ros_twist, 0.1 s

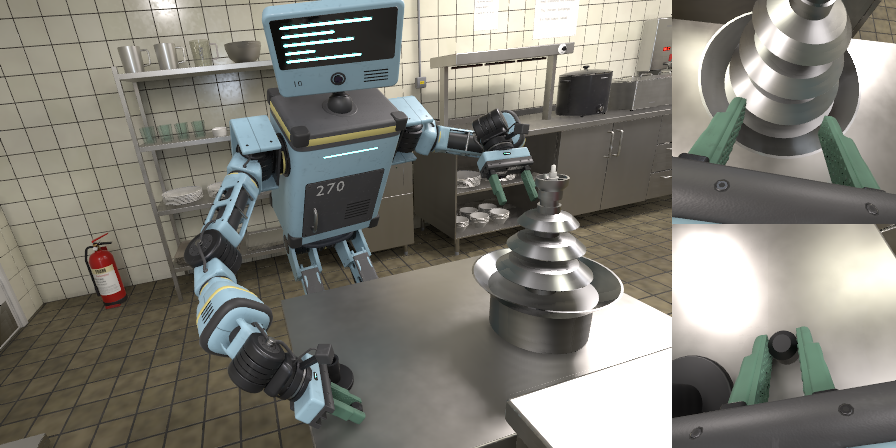R 647 -265 16, 19 70 -68, 96 -27 0, 23. L 521 251 276, 67 -23 -71, -33 -94 0, 65. Base. Camera 1120 -456 568, -87 35 -35, 41 91 -10

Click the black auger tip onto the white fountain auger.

right_twist: {linear: {x: 0.002, y: 0.003, z: 0.052}, angular: {x: 0.01, y: 0.00, z: -0.03}}
right_gripper: {position: 0.000}
left_twist: {linear: {x: 0.000, y: 0.000, z: 0.000}, angular: {x: 0.00, y: 0.00, z: 0.00}}
left_gripper: {position: 0.065}
cmd_vel: {linear: {x: 0.000, y: 0.000}, angular: {z: 0.00}}
